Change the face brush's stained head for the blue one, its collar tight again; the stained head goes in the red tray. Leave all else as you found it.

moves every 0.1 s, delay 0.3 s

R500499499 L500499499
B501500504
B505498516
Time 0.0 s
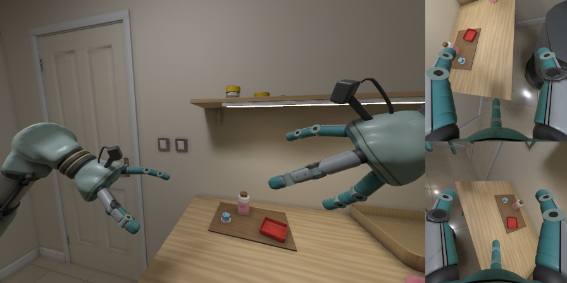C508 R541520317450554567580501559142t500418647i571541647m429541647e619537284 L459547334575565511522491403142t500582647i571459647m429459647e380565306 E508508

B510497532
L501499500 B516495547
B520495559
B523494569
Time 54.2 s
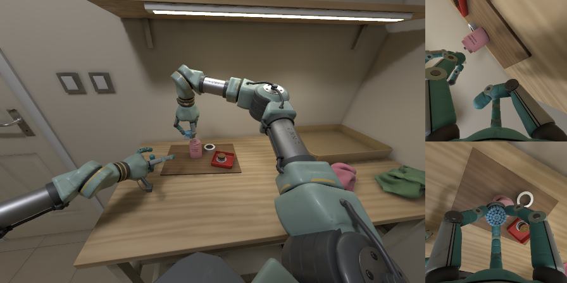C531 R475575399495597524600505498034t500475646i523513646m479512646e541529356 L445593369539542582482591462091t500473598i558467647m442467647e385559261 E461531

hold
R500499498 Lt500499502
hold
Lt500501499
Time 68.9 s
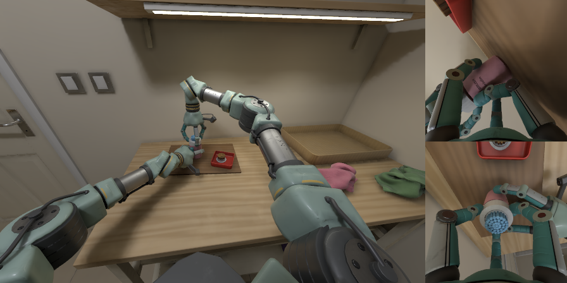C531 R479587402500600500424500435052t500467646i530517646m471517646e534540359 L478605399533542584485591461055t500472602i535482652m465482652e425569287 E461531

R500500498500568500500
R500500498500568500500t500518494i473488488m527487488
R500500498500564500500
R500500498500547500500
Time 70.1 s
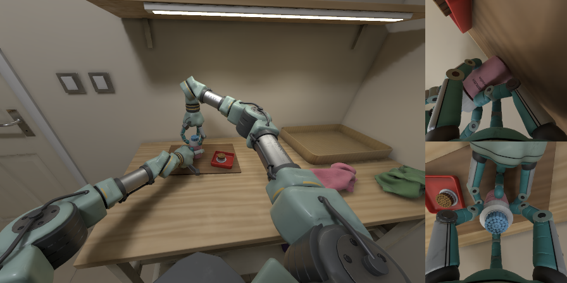C531 R479587402500600500428500570052t500467646i529518646m471518646e533546360 L478605399533542584485591461055t500472602i535482652m465482652e425569287 E461531

Rt500497500i502501500m498501500
Rt500497500i503502500m497502500
Rm498501500
hold
Rt500498500m499501500
R500498498500489500500i501500500m499500500
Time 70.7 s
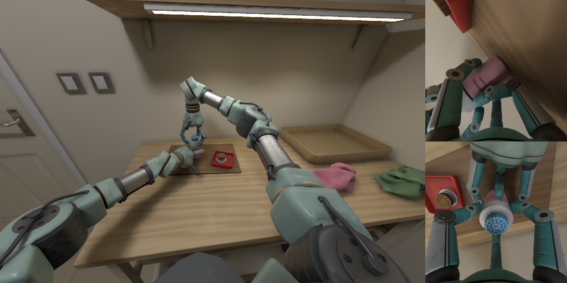C531 R479588402500600500428500569059t500463646i533519646m467519646e533546360 L478605398533542584485591461055t500472602i535482652m465482652e425569287 E461531

R500499499500469500500i501500500
R500499499500450500500t500499500m499500500
R500498499500439500500
R500498498500435500500
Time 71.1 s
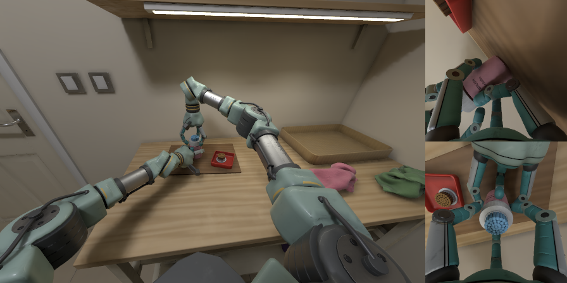C532 R479588402500600500424500565063t500461646i534520646m466520646e533546360 L478605398533542584485591461055t500472602i535482652m465482652e425569287 E461531

R500498498500435500500
R500498498500434500500
R500498498500435500500t500499501
R500499498500434500500
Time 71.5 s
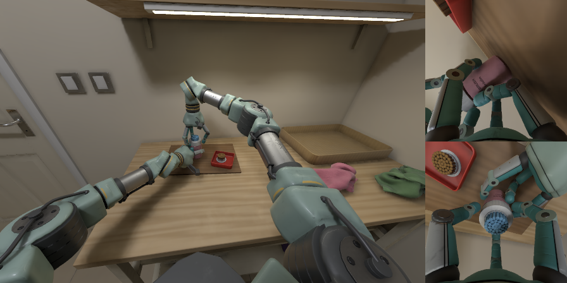C532 R479588402500600500400500503064t500460646i534520646m466520646e534544359 L478605398533542584485591461055t500472602i535482652m465482652e425569287 E461531

R500499498500435500500i501500500
R500499499500434500500
R500498499500435500500
R500498499500434500500
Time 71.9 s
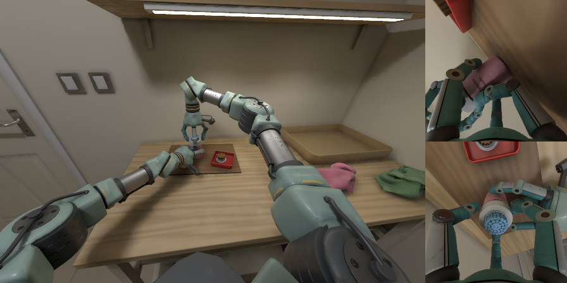C531 R479588402500600500425500434064t500459647i534520646m466520646e534541359 L478605398533542584485591461055t500472602i535482652m465482652e425569287 E461531

R500498498500434500500
R500498498500434501500
R500499498500435501500
R500499498500435500500
